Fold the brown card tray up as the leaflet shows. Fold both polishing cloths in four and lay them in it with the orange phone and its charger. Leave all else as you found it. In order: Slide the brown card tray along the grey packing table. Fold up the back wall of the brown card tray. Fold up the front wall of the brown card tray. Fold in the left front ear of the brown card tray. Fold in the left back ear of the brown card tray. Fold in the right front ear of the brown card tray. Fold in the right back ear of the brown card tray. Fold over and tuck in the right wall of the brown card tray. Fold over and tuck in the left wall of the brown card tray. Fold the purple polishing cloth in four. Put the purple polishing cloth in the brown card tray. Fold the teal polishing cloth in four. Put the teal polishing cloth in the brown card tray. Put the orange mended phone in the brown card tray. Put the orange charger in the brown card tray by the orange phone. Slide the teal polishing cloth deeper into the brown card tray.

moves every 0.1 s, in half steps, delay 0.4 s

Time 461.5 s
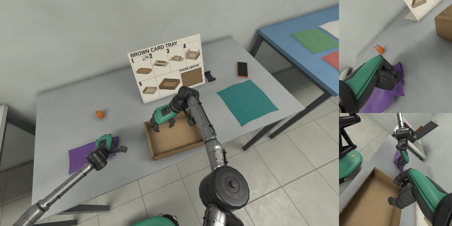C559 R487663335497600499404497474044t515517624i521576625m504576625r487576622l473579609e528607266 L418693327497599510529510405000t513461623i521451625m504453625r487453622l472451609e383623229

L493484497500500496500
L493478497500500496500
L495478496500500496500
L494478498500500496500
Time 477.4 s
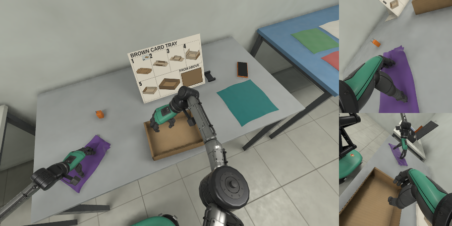C559 R487663335497600499404497474044t515517624i521576625m504576625r487576622l473579609e528607266 L390693304501600502481502402096t515513623i521396625m504393625r487393622l472397603e344624208

L497508480496474500500
L500508478496474500500
L500508478496472500500
L500508478496472500500m500505501
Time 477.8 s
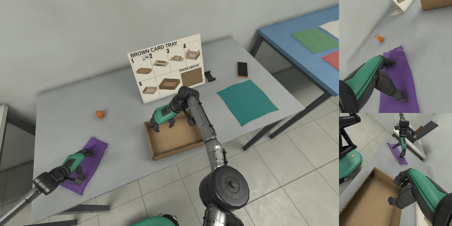C559 R487663335497600499404497474044t515517624i521576625m504576625r487576622l473579609e529607265 L389694301500600502497502400096t515512623i521396625m503393625r487393622l472397603e343626206

L500508477496470500500t501501500
L498508476496470500500e505508498
L500508477496470499500e504508500
L500508477496472499500
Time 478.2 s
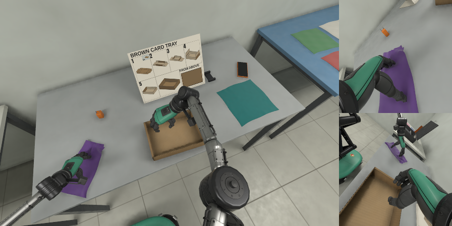C559 R487663335497600499404497474044t515517624i521576625m504576625r487576622l473579609e529607265 L389694298500600502514502401096t514512623i521396625m503393625r487393622l472397603e344629204

L500508477496472499500
L500508478496472500500
L499508480496474500500
L499508480496476499500
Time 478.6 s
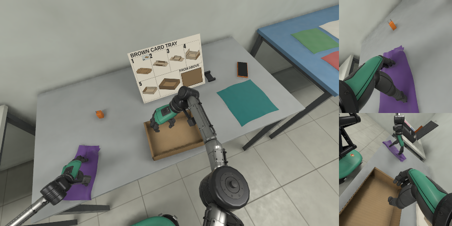C559 R487663335497600499404497474044t515517624i521576625m504576625r487576622l473579609e529607265 L390694294500600502533502406096t515513623i521396625m504394625r487393622l472397603e345630203

L499506480496476499500
L500506483496478499500m499504502
L501508485496482499500
L500508487496484499500
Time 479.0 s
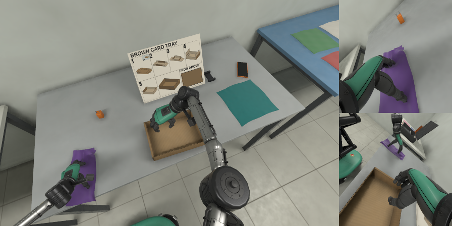C559 R487663335497600499404497474044t515517624i521576625m504576625r487576622l473579609e529607265 L389694290500600501549502413096t515513623i521396625m504394625r487393622l472397603e347633203

L500508489
hold
hold
Lm499506501
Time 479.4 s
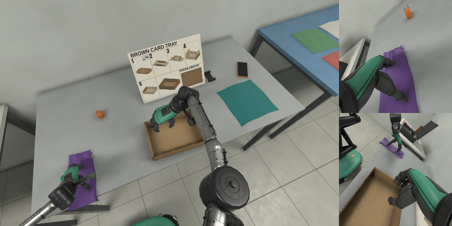C559 R487663335497600499404497474044t515517624i521576625m504576625r487576622l473579609e529607265 L390694288499600501561502421096t515513623i521396625m504393626r487393622l472397603e349634203

L500508496
L500508494
L502508490
L502508488
L503506486t500495501i500502500m500506500r500503500l500502501
L502500488t500491502m500502500r500507500l500503502
L504490491t500482504i500506502m500504501r500507500
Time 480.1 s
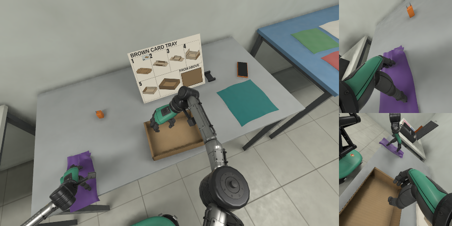C559 R487663335497600499404497474044t515517624i521576625m504576625r487576622l473579609e529607265 L390694287499600501561502421096t515513623i521396625m504394625r487393622l472397603e349635203

L503480493t500475503i500508502m500506501r500505500l500502501
L500472494t500483502i500505501m500504500e489488502
L500472494t500492500e489486502
L501476492502500501500t500515497i501492497r500502500
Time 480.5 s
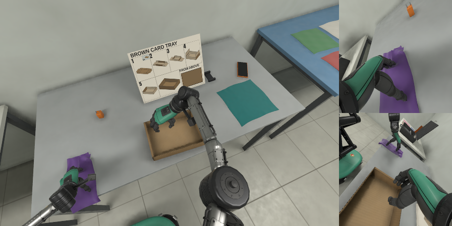C559 R487663335497600499404497474044t515517624i521576625m504576625r487576622l473579609e529607265 L390693285499600500561501421093t515507624i520401626m504396625r488398622l472400605e348635202

L506484483506502502500t500510497i501495497m500506499r500507500l500505502
L508492473512506507500t500502498i501499498m500511500r500511500l500508503
L512496464517510511500t500499499i500504498m500512500r500510500l500508503
L514494458521512512500t500496500i500508499m500505500r500504500l500506502
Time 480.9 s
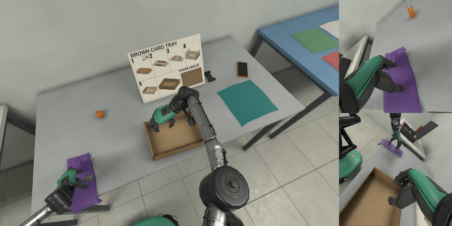C559 R487663335497600499404497474044t515517624i521576625m504576625r487576622l473579609e529607265 L390688284500600500561500421067t515488627i520410628m504400626r488401622l472402605e346633202

L514494452522514515500t499500500i500499500r500502500l500502501
L515496448524514515500t500488500i500503501m500502500r500501500l500502500
L516496446527514514500t500498500i500502500l500501500e484502468
L516496446527514514500i500502499
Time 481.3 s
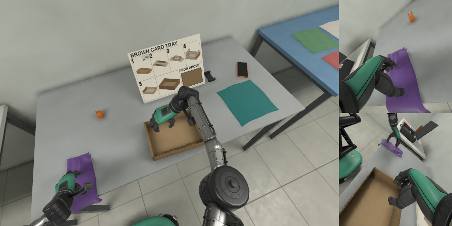C559 R487663335497600499404497474044t515517624i521576625m504576625r487576622l473579609e529607265 L392686277494599512556513418069t515495624i521410625m504412625r488412622l472410609e343634197

L515494450525514514500i500501499
L515496454521512512500i500502500
L513498460519510512500
L511498466515508510500t500497500i500503500m500503500r500502500l500503500
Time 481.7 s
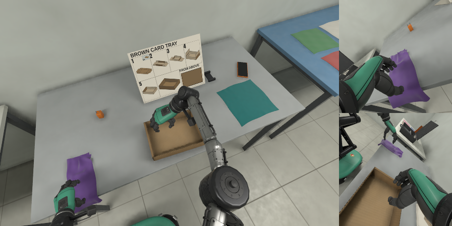C559 R487663335497600499404497474044t515517624i521576625m504576625r487576622l473579609e529607265 L395685269486595528547531417061t515489624i521412626m504414625r488413622l472412609e340634190

L507506475512506507500t500495500i500507500m500508500r500508500l500505500
L504512484511504506500i500510500m500510500r500510500l500505500
L502520488513502505500t500496500i500505500m500505500r500505500l500505500
L505522487515502506500t500496500i500505500m500504500r500504500l500505500
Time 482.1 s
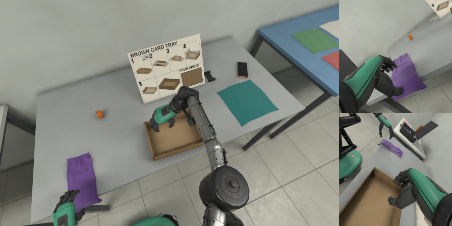C559 R487663335497600499404497474044t515517624i521576625m504576625r487576622l473579609e529607265 L397684260481588543536547420062t515491624i521414626m504414625r488413622l472412609e339636185

L506524483517502506500t500496500e511512498
L507526481517504506500t500496500
L504526482517504506500t500494499i500504499m500502499
L504524482515502506500t500499500i500500499m500500499
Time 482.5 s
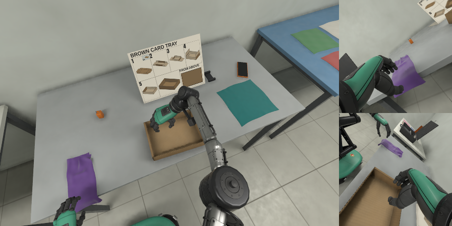C559 R487663335497600499404497474044t515517624i521576625m504576625r487576622l473579609e529607265 L398687257479583552532556423049t515486624i521422626m504423625r488422622l472419609e340638183

L505520487512502507500i500499500m500499500
L504518489509502505500m500499501
L501514498506502502500
L499516504
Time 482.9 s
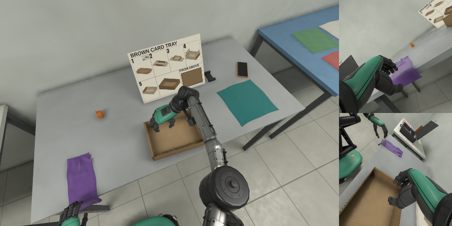C559 R487663335497600499404497474044t515517624i521576625m504576625r487576622l473579609e529607265 L399691254477575562528566430040t515481624i521426625m504425625r488424622l472422609e342640182

L497516507
L495514509
L496508511
L494504515
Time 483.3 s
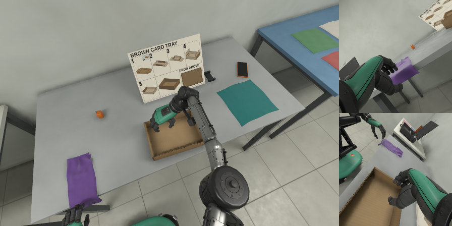C559 R487663335497600499404497474044t515517624i521576625m504576625r487576622l473579609e529607265 L399695253475571566525571434043t515482624i521424625m504424626r488424622l472422609e344642182

L493500519
L492498521
L493498519
L494500515
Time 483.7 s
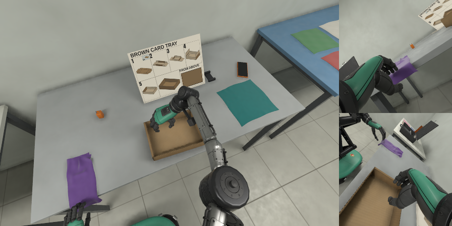C559 R487663335497600499404497474044t515517624i521576625m504576625r487576622l473579609e529607265 L399697255475571566525570434043t515482624i521424625m504424626r488424622l472422609e345643182

L496500509
hold
hold
hold
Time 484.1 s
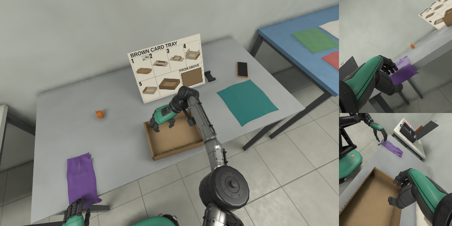C559 R487663335497600499404497474044t515517624i521576625m504576625r487576622l473579609e529607265 L397697259475571566525570433043t515482624i521424625m504424626r488424622l472422609e344642183

Lt500505500i500495500m500495500r500495500l500495500
L499500502t500508500i500492500m500492500r500492500l500493500
L497502501i500493500
L497502501l500497500e499498508
L497502501e499498508
